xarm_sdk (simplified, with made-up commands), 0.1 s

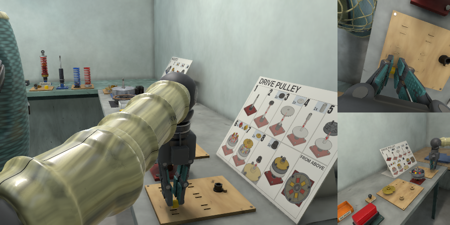R 443 -412 849, 2 8 -100, 97 -25 0, 13. Camera 122 -948 1186, 49 84 -23, 87 -50 0
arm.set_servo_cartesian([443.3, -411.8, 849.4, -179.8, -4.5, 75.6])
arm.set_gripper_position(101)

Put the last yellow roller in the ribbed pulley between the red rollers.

arm.set_servo_cartesian([446.7, -400.3, 871.3, -180.4, -4.6, 82.9])
arm.set_gripper_position(62)
